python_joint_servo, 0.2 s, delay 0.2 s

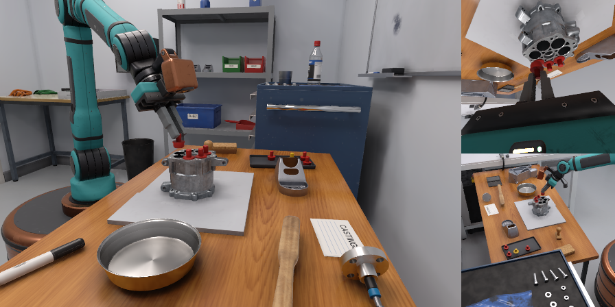R joints 41 1 112 16 32 -25, 615 -441 161, 53 -27 -80, 45 89 0, 11. Camera 835 -1044 287, -15 95 -27, 99 16 1
arm.servo_j([0.718, 0.014, 1.954, 0.277, 0.567, -0.438])
arm.gripper.move(0.011)

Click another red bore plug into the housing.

arm.servo_j([0.717, 0.021, 1.975, 0.288, 0.539, -0.450])
arm.gripper.move(0.000)
